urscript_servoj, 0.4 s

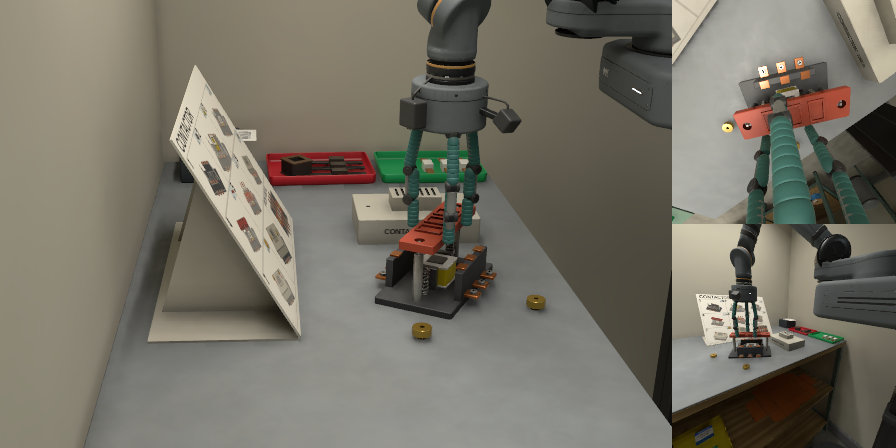R joints -1 -41 39 119 -6 25 36, 460 222 955, 0 0 -100, -1 -100 0, 71. Torso joints 876. Base. Camera 722 1446 1427, -9 -93 -36, -100 9 1
servoj([-0.0214, -0.7077, 0.6847, 2.0794, -0.0990, 0.4379, 0.6198])
rq_move(114)
set_torso([0.876])
set_base([0.000, 0.000, 0.0000])

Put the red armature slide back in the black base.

servoj([-0.0206, -0.7092, 0.7195, 2.0769, -0.0914, 0.4000, 0.6335])
rq_move(130)
